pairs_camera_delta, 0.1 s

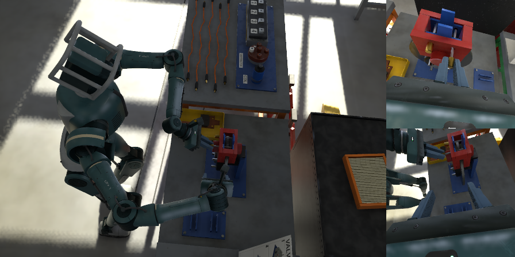R 85 184 1515, 3 -23 97, 100 9 -1, 70. L 71 71 1712, 74 41 53, -8 84 -54, 12. Base. Camera 1742, 5 -54 -84

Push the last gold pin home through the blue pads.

R: position x=+2 y=+1 z=+1 rotation rx=+0.0 ry=-0.2 rz=+0.1 | L: position x=+21 y=+1 z=+1 rotation rx=-0.1 ry=+0.6 rz=-0.4 grip=-12
